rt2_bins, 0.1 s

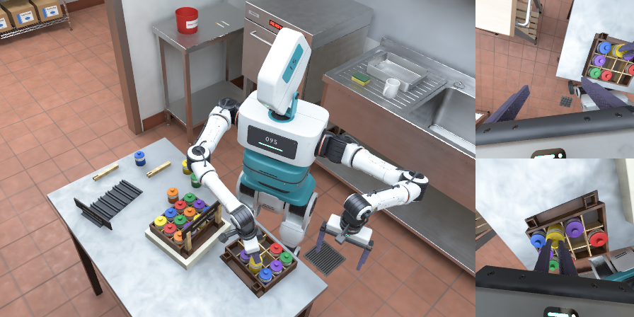R 476 111 109, -16 20 -97, -79 -61 0, 17. L 433 378 249, 0 0 -100, -1 -100 0, 128. Base. Camera 1275 380 1406, -66 -30 -69, -45 89 4

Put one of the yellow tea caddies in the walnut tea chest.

0 128 128 127 128 128 128 255 128 128 128 128 128 128 0 128 128 128
